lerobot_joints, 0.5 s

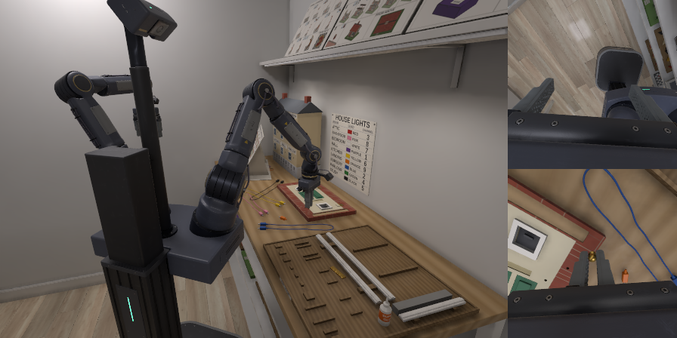R joints -12 36 -62 108 25 41 51, 367 -430 951, 0 0 -100, -95 31 0, 11. L joints -6 -9 -4 99 -21 91 2, 322 311 1230, 0 0 -100, 0 -100 0, 110. Torso joints 587. Base. Camera -693 -589 1471, 89 34 -32, 34 -94 -3
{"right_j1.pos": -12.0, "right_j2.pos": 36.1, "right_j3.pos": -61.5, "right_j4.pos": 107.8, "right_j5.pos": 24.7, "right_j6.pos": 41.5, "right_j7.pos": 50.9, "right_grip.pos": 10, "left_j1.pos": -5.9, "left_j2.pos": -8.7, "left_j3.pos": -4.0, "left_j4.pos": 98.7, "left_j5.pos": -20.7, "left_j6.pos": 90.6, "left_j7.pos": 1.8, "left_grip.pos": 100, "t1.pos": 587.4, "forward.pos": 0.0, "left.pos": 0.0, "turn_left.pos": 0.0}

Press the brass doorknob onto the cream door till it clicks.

{"right_j1.pos": -11.3, "right_j2.pos": 47.6, "right_j3.pos": -54.6, "right_j4.pos": 90.1, "right_j5.pos": 26.3, "right_j6.pos": 49.4, "right_j7.pos": 56.5, "right_grip.pos": 0, "left_j1.pos": -5.9, "left_j2.pos": -8.8, "left_j3.pos": -4.0, "left_j4.pos": 98.8, "left_j5.pos": -20.7, "left_j6.pos": 90.7, "left_j7.pos": 1.8, "left_grip.pos": 100, "t1.pos": 587.4, "forward.pos": 0.1, "left.pos": 0.0, "turn_left.pos": 0.0}
